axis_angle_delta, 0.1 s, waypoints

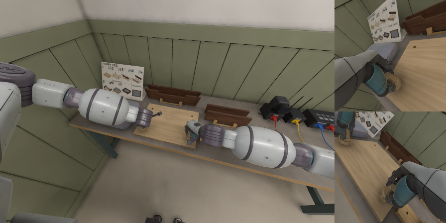R 518 -108 895, 7 2 -100, 96 28 8, 25, tips 19 36 153, 34 81 154, 8 81 154. L 576 227 893, 4 5 -100, -74 -67 -7, 26, tips 21 -35 153, 33 -82 155, 8 -80 154. Base. Head 5 47. Camera 130 7 1530, 67 6 -74, 9 -100 0

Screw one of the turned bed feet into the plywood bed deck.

right position: 0.0 0.0 -0.1; rotation: -0.07 -0.04 -1.00 2.4; gripper: 1.1; thumb: 0.5 3.3 -1.1; index: -0.3 -1.9 -0.6; middle: 0.0 -1.7 -0.7
left position: -0.2 0.2 -0.5; rotation: -0.04 -0.05 -1.00 11.5; gripper: 1.1; thumb: 0.4 -3.5 -1.3; index: -0.2 2.0 -0.7; middle: 0.0 1.7 -0.8
base: 0.0 0.0 0.0
head: 0.6 0.0
